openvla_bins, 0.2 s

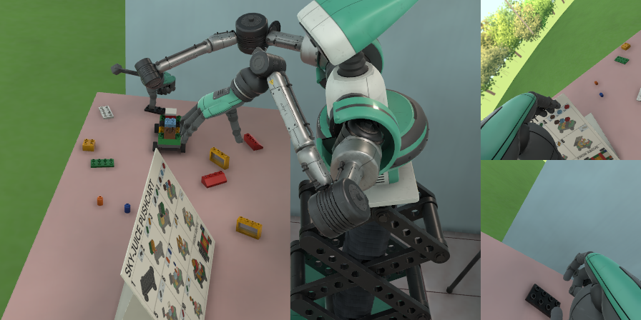R -255 -186 2369, -3 69 72, 23 -70 68, 27, tips 16 18 107, 16 76 108, 6 43 74, -10 41 66, -22 39 59. L -62 -54 1713, -8 82 57, 100 10 0, 96, tips 15 12 123, 21 -106 124, 4 -106 125, -12 -107 122, -28 -104 102. Base. Camera 1251, 8 -82 -57

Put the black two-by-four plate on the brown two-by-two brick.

128 132 132 127 134 132 72 128 128 128 128 128 128 128 128 128 128 128 128 128 128 128 128 128 128 128 128 128 255 128 128 128 128 128 128 128 128 128 128 128 128 128 128 128 128 128 128
